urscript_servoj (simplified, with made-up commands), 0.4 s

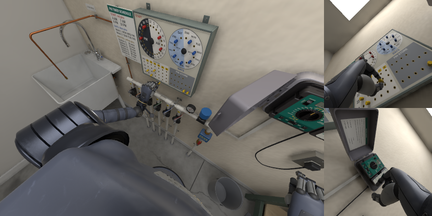R joints -49 29 11 133 43 23 -37, 385 -310 1084, 94 -13 -32, 35 32 88, 11, tips 15 28 125, 16 64 125, 6 44 75, -10 40 66, -21 39 60. L joints -2 50 -33 85 61 70 -17, 521 376 1029, 100 -2 0, 0 0 -100, 1, tips 15 -35 124, 16 -57 126, 6 -45 63, -10 -41 57, -22 -41 51. Torso joints 815. Base. Head 36 55. Camera 108 42 1516, 46 34 -82, 59 -81 0
right: servoj([-0.8618, 0.4988, 0.1918, 2.3190, 0.7464, 0.4072, -0.6456])
right: rq_move(226)
right: set_thumb([0.015, 0.028, 0.125])
right: set_index([0.016, 0.064, 0.125])
right: set_middle([0.006, 0.044, 0.075])
right: set_ring([-0.010, 0.040, 0.066])
right: set_little([-0.021, 0.039, 0.060])
left: servoj([-0.0418, 0.8665, -0.5819, 1.4870, 1.0611, 1.2178, -0.2958])
left: rq_move(253)
left: set_thumb([0.015, -0.035, 0.124])
left: set_index([0.016, -0.057, 0.126])
left: set_middle([0.006, -0.045, 0.063])
left: set_ring([-0.010, -0.041, 0.057])
left: set_little([-0.022, -0.041, 0.051])
set_torso([0.815])
set_base([0.000, 0.000, 0.0000])
set_head([0.6270, 0.9609])

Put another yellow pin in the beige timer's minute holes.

right: servoj([-0.8635, 0.4991, 0.1927, 2.3189, 0.7465, 0.4089, -0.6446])
right: rq_move(227)
right: set_thumb([0.016, 0.029, 0.124])
right: set_index([0.015, 0.065, 0.125])
right: set_ring([-0.010, 0.040, 0.067])
right: set_little([-0.021, 0.040, 0.059])
left: servoj([0.0194, 0.8987, -0.5710, 1.3780, 1.0649, 1.2083, -0.1826])
left: rq_move(255)
left: set_thumb([0.016, -0.047, 0.120])
left: set_index([0.018, -0.046, 0.122])
left: set_middle([0.006, -0.044, 0.063])
left: set_ring([-0.010, -0.043, 0.056])
left: set_little([-0.021, -0.041, 0.052])
set_base([0.000, 0.000, -0.0002])
